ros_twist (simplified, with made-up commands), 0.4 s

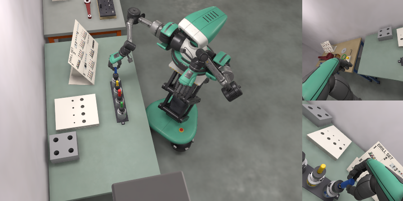R 396 -379 222, -1 -1 -100, 80 -61 0, 12, tips 15 32 124, 24 58 126, 6 59 125, -10 42 59, -22 41 54. L 437 153 539, 0 0 -100, -100 0 0, 96, tips 15 12 123, 21 -106 124, 4 -106 125, -13 -107 122, -28 -104 102. Base. Camera 1301 485 1834, -45 -27 -85, -61 79 8

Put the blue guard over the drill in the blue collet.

right_twist: {linear: {x: 0.001, y: 0.001, z: -0.048}, angular: {x: 0.00, y: 0.00, z: 0.00}}
right_gripper: {position: 0.000}
right_thumb: {thumb_x: 0.000, thumb_y: 0.000, thumb_z: 0.000}
right_index: {index_x: 0.000, index_y: 0.000, index_z: 0.000}
right_middle: {middle_x: 0.000, middle_y: 0.000, middle_z: 0.000}
right_ring: {ring_x: 0.000, ring_y: 0.000, ring_z: 0.000}
right_little: {little_x: 0.000, little_y: 0.000, little_z: 0.000}
left_twist: {linear: {x: 0.000, y: 0.000, z: 0.000}, angular: {x: 0.00, y: 0.00, z: 0.00}}
left_gripper: {position: 0.096}
left_thumb: {thumb_x: 0.000, thumb_y: 0.000, thumb_z: 0.000}
left_index: {index_x: 0.000, index_y: 0.000, index_z: 0.000}
left_middle: {middle_x: 0.000, middle_y: 0.000, middle_z: 0.000}
left_ring: {ring_x: 0.000, ring_y: 0.000, ring_z: 0.000}
left_little: {little_x: 0.000, little_y: 0.000, little_z: 0.000}
cmd_vel: {linear: {x: 0.000, y: 0.000}, angular: {z: 0.000}}
